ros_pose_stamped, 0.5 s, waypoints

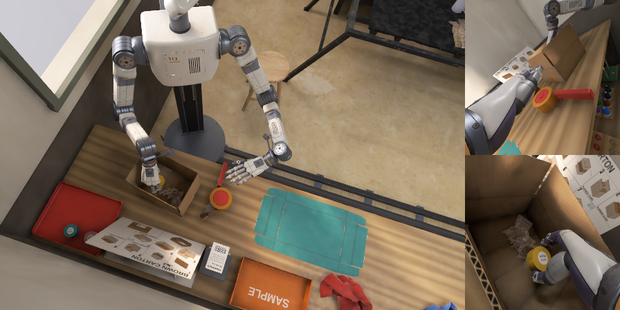R 483 -209 891, -11 2 -99, 98 -13 -11, 52, tips 15 13 124, 24 80 125, 6 80 125, -10 42 56, -22 42 51. L 523 191 918, 10 -41 -91, -21 88 -42, 30, tips 56 -104 74, 27 -144 97, 5 -153 102, -18 -145 97, -40 -123 85. Base. Camera 940 -23 2241, -36 13 -92, 19 98 6
right_pose: {position: {x: 0.4829, y: -0.2093, z: 0.8914}, orientation: {x: -0.752, y: -0.657, z: 0.037, w: 0.042}}
right_gripper: {position: 0.0520}
right_thumb: {thumb_x: 0.0147, thumb_y: 0.0134, thumb_z: 0.1243}
right_index: {index_x: 0.0242, index_y: 0.0803, index_z: 0.1253}
right_middle: {middle_x: 0.0064, middle_y: 0.0805, middle_z: 0.1252}
right_ring: {ring_x: -0.0097, ring_y: 0.0420, ring_z: 0.0560}
right_little: {little_x: -0.0221, little_y: 0.0421, little_z: 0.0507}
left_pose: {position: {x: 0.5231, y: 0.1910, z: 0.9183}, orientation: {x: -0.115, y: 0.969, z: -0.216, w: 0.025}}
left_gripper: {position: 0.0297}
left_thumb: {thumb_x: 0.0557, thumb_y: -0.1037, thumb_z: 0.0742}
left_index: {index_x: 0.0268, index_y: -0.1435, index_z: 0.0969}
left_middle: {middle_x: 0.0046, middle_y: -0.1532, middle_z: 0.1017}
left_ring: {ring_x: -0.0176, ring_y: -0.1450, ring_z: 0.0972}
left_little: {little_x: -0.0398, little_y: -0.1232, little_z: 0.0853}
base: {forward: 0.0000, left: 0.0000, turn_left: 0.000}

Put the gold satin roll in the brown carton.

right_pose: {position: {x: 0.4841, y: -0.2112, z: 0.8580}, orientation: {x: -0.750, y: -0.656, z: 0.056, w: 0.064}}
right_gripper: {position: 0.0382}
right_thumb: {thumb_x: 0.0147, thumb_y: 0.0149, thumb_z: 0.1243}
right_index: {index_x: 0.0242, index_y: 0.0799, index_z: 0.1253}
right_middle: {middle_x: 0.0065, middle_y: 0.0800, middle_z: 0.1252}
right_ring: {ring_x: -0.0098, ring_y: 0.0422, ring_z: 0.0559}
right_little: {little_x: -0.0218, little_y: 0.0422, little_z: 0.0506}
left_pose: {position: {x: 0.5228, y: 0.1912, z: 0.9182}, orientation: {x: -0.115, y: 0.969, z: -0.216, w: 0.025}}
left_gripper: {position: 0.0301}
left_thumb: {thumb_x: 0.0555, thumb_y: -0.1037, thumb_z: 0.0743}
left_index: {index_x: 0.0268, index_y: -0.1428, index_z: 0.0975}
left_middle: {middle_x: 0.0048, middle_y: -0.1538, middle_z: 0.1016}
left_ring: {ring_x: -0.0179, ring_y: -0.1454, ring_z: 0.0971}
left_little: {little_x: -0.0395, little_y: -0.1224, little_z: 0.0861}
base: {forward: 0.0001, left: 0.0002, turn_left: 0.000}
